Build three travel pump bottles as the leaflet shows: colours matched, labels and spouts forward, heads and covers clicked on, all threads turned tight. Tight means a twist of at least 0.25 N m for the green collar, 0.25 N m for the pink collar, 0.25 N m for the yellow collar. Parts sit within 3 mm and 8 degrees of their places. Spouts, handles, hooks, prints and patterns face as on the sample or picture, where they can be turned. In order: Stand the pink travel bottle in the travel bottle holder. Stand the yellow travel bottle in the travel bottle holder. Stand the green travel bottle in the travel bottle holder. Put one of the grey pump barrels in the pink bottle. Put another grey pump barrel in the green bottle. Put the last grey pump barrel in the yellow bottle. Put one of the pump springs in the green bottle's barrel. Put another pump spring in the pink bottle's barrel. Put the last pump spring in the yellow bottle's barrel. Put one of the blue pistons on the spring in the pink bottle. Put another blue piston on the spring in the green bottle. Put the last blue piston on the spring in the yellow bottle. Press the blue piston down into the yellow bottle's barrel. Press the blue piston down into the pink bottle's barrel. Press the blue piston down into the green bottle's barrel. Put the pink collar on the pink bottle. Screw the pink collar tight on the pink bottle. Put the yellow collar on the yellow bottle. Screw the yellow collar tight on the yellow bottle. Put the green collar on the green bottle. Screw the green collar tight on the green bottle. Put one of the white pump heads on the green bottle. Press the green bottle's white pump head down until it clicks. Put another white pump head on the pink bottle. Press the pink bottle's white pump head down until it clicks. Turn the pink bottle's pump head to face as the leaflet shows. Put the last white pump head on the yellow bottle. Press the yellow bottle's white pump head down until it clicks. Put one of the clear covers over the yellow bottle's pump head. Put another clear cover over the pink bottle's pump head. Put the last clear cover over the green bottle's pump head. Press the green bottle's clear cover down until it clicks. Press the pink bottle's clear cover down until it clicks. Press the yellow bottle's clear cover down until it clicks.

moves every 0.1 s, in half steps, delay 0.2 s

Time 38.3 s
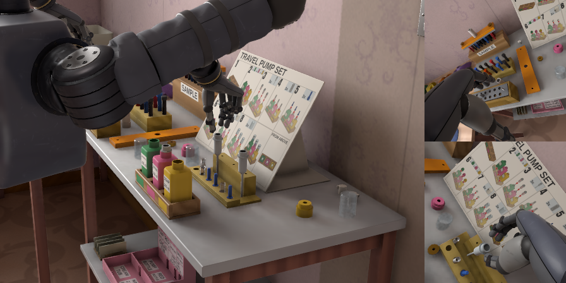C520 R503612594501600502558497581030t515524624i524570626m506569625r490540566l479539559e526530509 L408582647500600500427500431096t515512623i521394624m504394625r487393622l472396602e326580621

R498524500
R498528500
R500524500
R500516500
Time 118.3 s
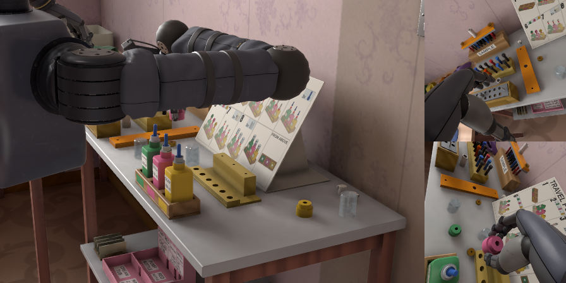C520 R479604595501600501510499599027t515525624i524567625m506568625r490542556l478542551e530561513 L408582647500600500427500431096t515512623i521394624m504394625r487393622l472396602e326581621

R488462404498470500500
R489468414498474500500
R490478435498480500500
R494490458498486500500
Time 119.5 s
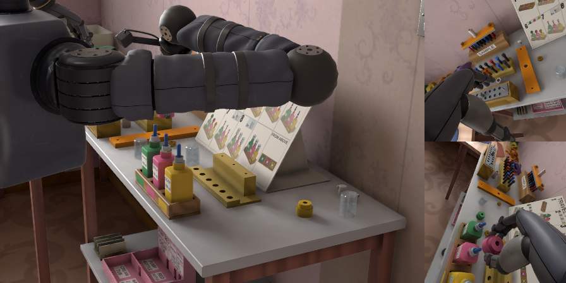C520 R475596567500600500481500598027t515525624i524567625m506568625r490543556l478542551e537556487 L408582647500600500427500431096t515512623i521394624m504394625r487393622l472396602e326581621

R498542500
R500534500
R500530498
R500528500
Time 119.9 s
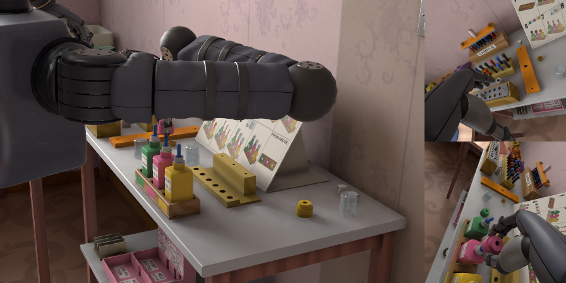C520 R475605568500600500481500598027t515525624i524567625m506568625r490543556l478542551e537563487 L408582647500600500427500431096t515512623i521394624m504394625r487393622l472396602e326581621

R500526500
R500524500
R500514498
hold
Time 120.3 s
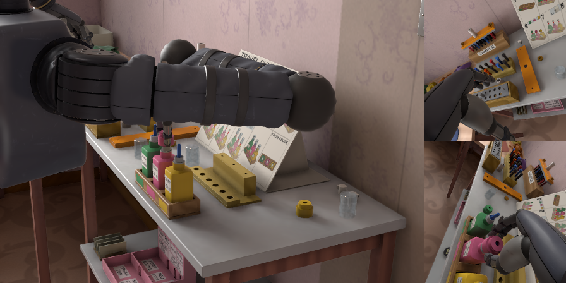C520 R475611568500600500481500598027t515525624i524567625m506568625r490543556l478542551e537567486 L408582647500600500427500431096t515512623i521394624m504394625r487393622l472396602e326581621

R500500500
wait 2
R500506500
R500514500
R500520500
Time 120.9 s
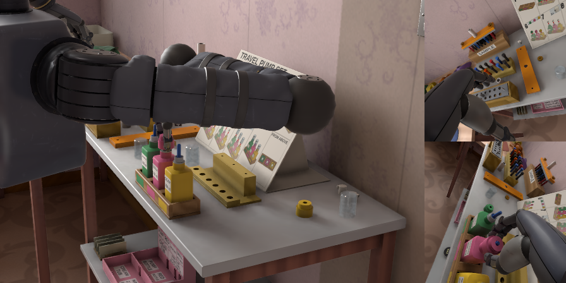C520 R475613568500600500481500598027t515525624i524567625m506568625r490543556l478542551e537568486 L408582647500600500427500431096t515512623i521394624m504394625r487393622l472396602e326581621

R500520500
R500514500
Rt501522494i498490497m500491498
hold
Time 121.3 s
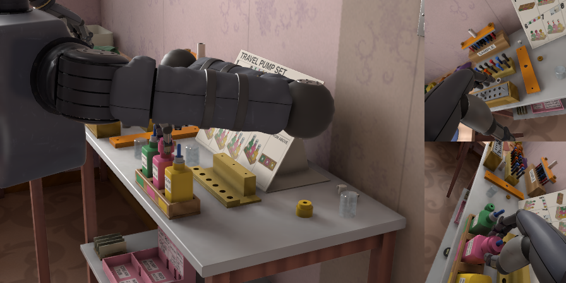C520 R475615568500600501481499598027t515525624i524566625m506567624r490543556l478542551e537570486 L408582647500600500427500431096t515512623i521394624m504394625r487393622l472396602e326581621

hold
R501512498498500500500
R501506498
R502498500
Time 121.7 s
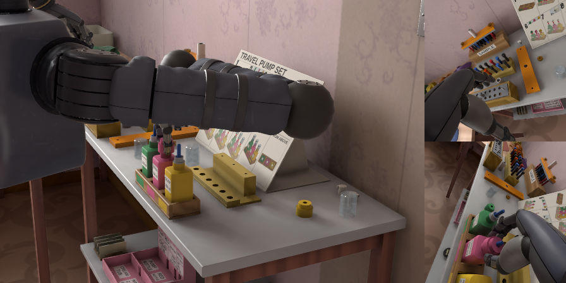C520 R475616568500600501481499598027t515524624i524566624m506567624r490543556l478542551e537570486 L408582647500600500427500431096t515512623i521394624m504394625r487393622l472396602e326581621

R500494500
R498492500
R498492500
hold
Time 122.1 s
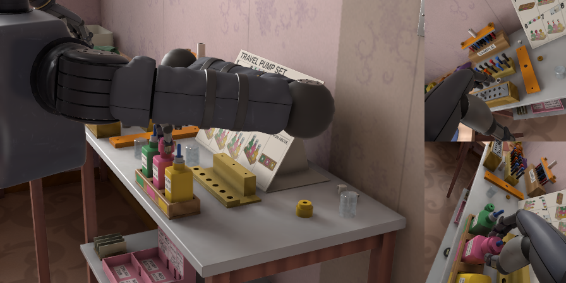C520 R475615568499600500481500598027t514525624i524567625m506568625r490543556l478542551e537569486 L408582647500600500427500431096t515512623i521394624m504394625r487393622l472396602e326581621

R500498500
hold
hold
R498512500500500494500
R496522501501500489500
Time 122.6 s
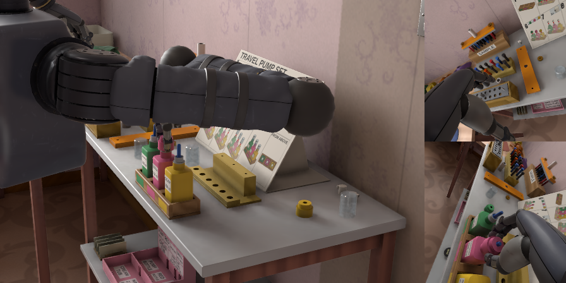C520 R475614568499600500481500598027t514525624i524567625m506568625r490543556l478542551e537569487 L408582647500600500427500431096t515512623i521394624m504394625r487393622l472396602e326581621

R496518499t503522494
hold
hold
hold
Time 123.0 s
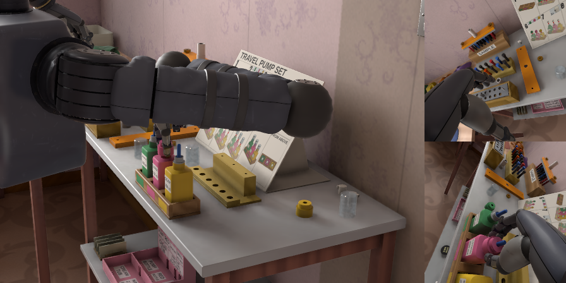C520 R474617568504600501481500598027t514525624i524567625m506568625r490543556l478542551e536570488 L408582647500600500427500431096t515512623i521394624m504394625r487393622l472396602e326581621

R500502500500542498500e492520533
R500504500498586499500
R499504502500608500500
R499502502500612500500e458520620
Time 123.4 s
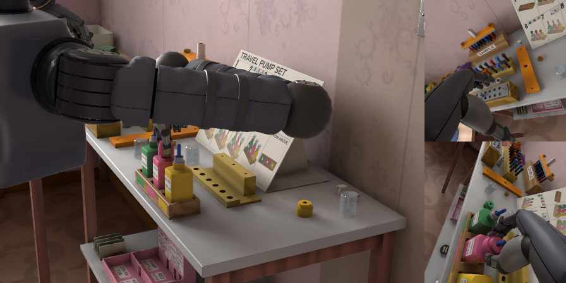C520 R475617568505600500493500600027t514525624i524567625m506568625r490543556l478542551e536572491 L408582647500600500427500431096t515512623i521394624m504394625r487393622l472396602e326581621

R499502502498614500500e452478628
R500504502498612499500e448436622
R500502502497610497500e445406609
R500502500498610499500t505522494e445404586 Le500502500
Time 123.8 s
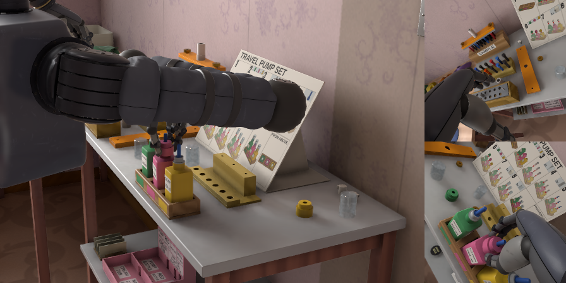C520 R474617568502600497567501574027t514525624i524567625m506568625r490543556l478542551e528574514 L408582647500600500427500431096t515512623i521394624m504394625r487393622l472396602e326581621

R502502500500610500500e446414565
R502502500498610500500e452418547
R502504500498612500500e450416537
R500502500498614500500e456420523
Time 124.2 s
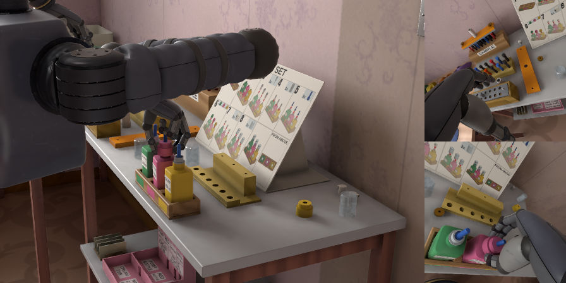C520 R475617568500600496600500503027t515525624i524567625m506568625r490543556l478542551e517555532 L408582647500600500427500431096t515512623i521394624m504394625r487393622l472396602e326581621

R500502502500614500500e476454510
R500502502500614500500
R502502500500614502500
R502502500500612502500e532516473
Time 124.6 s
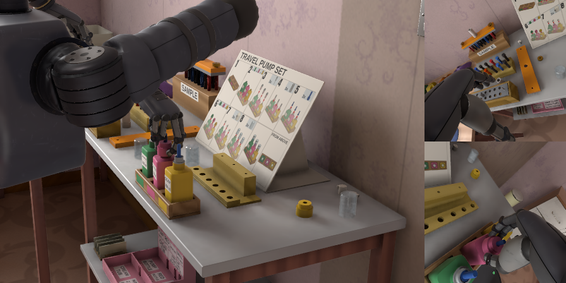C520 R475617568498600496570499428027t515525624i524567625m506568625r490543556l478542551e509540538 L408582647500600500427500431096t515512623i521394624m504394625r487393622l472396602e326581621

R500502500500612502500
R500502500500614502500e549524450
R502502500500614502500
R502502500500612500500t501521494m500490496
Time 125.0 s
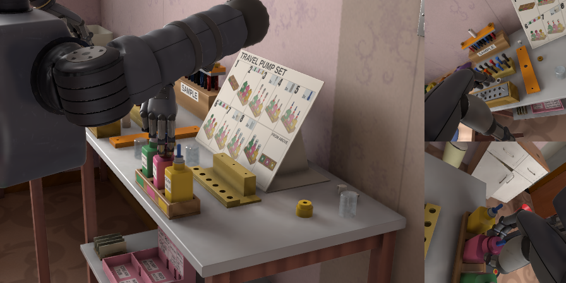C520 R475617568496600500495499400027t516525624i524567625m506568625r490543556l478542551e515543533 L408582647500600500427500431096t515512623i521394624m504394625r487393622l472396602e326581621

R500502500500612500500
R500502500502614500500
R500502500502614501500
R500502500502610501500e530474414
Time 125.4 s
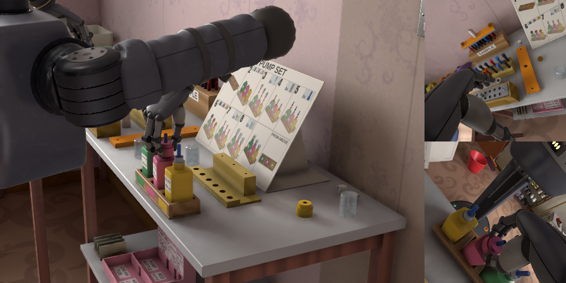C520 R475617568498600503423500436027t515525624i524567625m506568625r490543556l478542551e526546519 L408582647500600500427500431096t515512623i521394624m504394625r487393622l472396602e326581621

R500502500500576502500
R500500500500532502500
hold
hold
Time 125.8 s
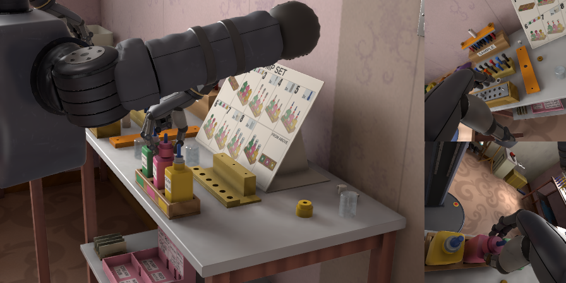C520 R475617568500600504400500504027t515525624i524567625m506568625r490543556l478542551e532541503 L408582647500600500427500431096t515512623i521394624m504394625r487393622l472396602e326581621

hold
Rt502518495i498490498m500491497
Rt501508498i499496499m500496499
Rt500499500i500501500m500501500
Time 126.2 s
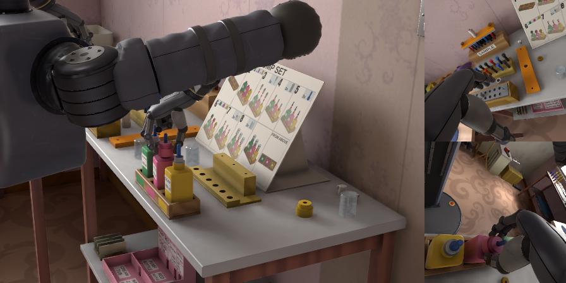C520 R475617568500600504400499507027t515525624i524567625m506568625r490543556l478542551e532541502 L408582647500600500427500431096t515512623i521394624m504394625r487393622l472396602e326581621

Rt500498500i500502500m500502500
Rt500498500i500503500m500503500
Rt500497500i500503500m500503500
hold
Rr500498502l501499502
R500500500500498500500i500501500m500501500r500499504l500499503
R500500500500466500500i500501500r501497505l501497504
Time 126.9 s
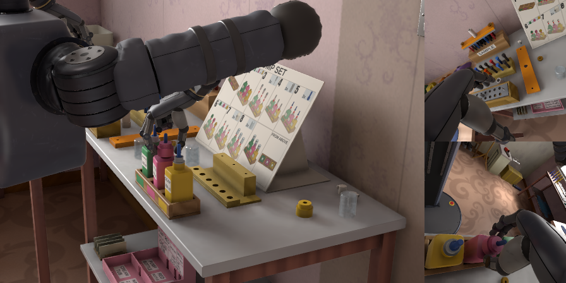C520 R475617568500600504400499507036t515521624i524572625m506572625r490543556l478542551e532541502 L408582647500600500427500431096t515512623i521394624m504394625r487393622l472396602e326581621

R500500500500424500500r500499506l501499505
R500502502500402500500i500501500
R501500504500396502500r500501503l500500503
R500500502500394502500r500500502e457510583
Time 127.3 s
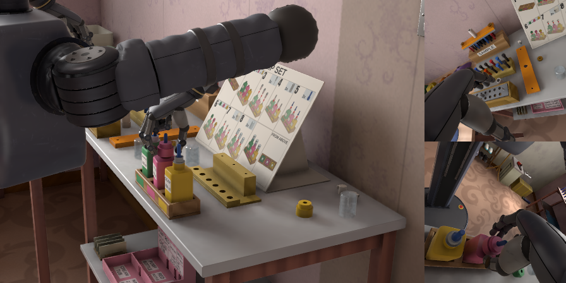C520 R475617568499600504402499480037t515520624i524573625m506573625r490540561l479539555e531544508 L408582647500600500427500431096t515512623i521394624m504394625r487393622l472396602e326581621

R500500500500394500500r500500502l500500502
R500500500500396500500
R500500502500396500500
R500500502502396500500
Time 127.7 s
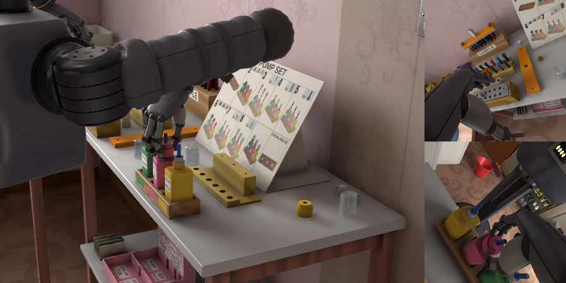C520 R475618568494600502445499417038t515520624i524573625m506573625r490540565l478539559e523547525 L408582647500600500427500431096t515512623i521394624m504394625r487393622l472396602e326581621

R500498502502396500500e460482539
R500498500502396500500
R500500500502396501500e468460520
R498500500500396502500e472450511
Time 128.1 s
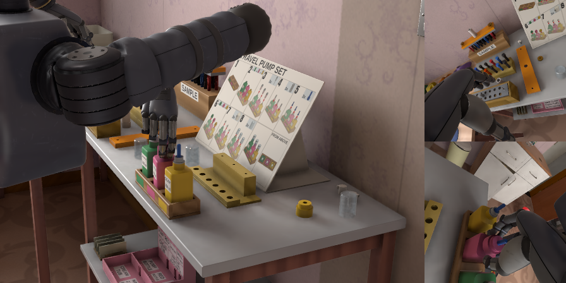C520 R475617569493600498519500402038t515520624i524573625m506573625r490541566l478539559e514545535 L408582647500600500427500431096t515512623i521394624m504394625r487393622l472396602e326581621

R498498500500396502500
R498500499502398501500
R500500498502398501500
R500500498502396501500
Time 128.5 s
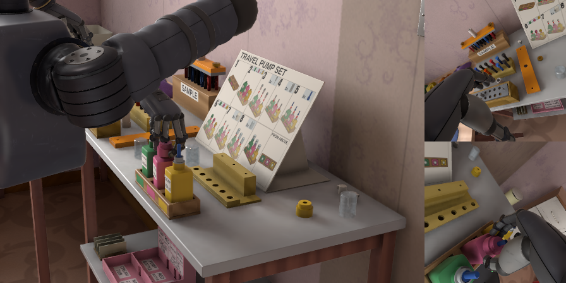C520 R475617569495600495583501444038t515520624i524573625m506573625r490541566l478539559e508537537 L408582647500600500427500431096t515512623i521394624m504394625r487393622l472396602e326581621

R500500498503396503500
R500498500503398503500
R500498500503398503500
R500500498505396503500
